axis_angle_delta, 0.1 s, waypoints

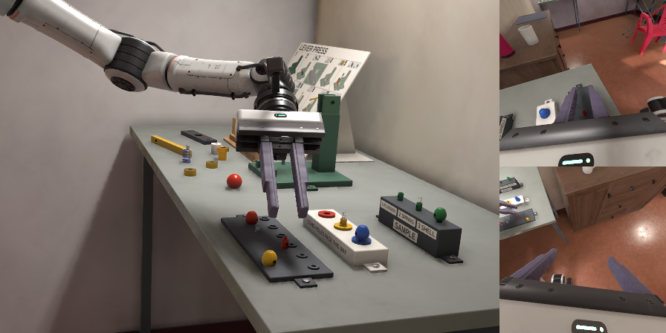R 285 -359 319, 43 -3 -90, -16 -99 -4, 128. L 578 9 80, 11 -81 -57, -99 -13 0, 29. Base. Camera 530 -786 325, -1 97 -24, 100 2 6

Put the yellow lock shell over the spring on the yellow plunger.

right position: -0.1 0.0 0.0
left position: -1.9 -2.5 -1.5; rotation: -0.01 0.00 -1.00 10.2
base: 0.0 0.0 0.0
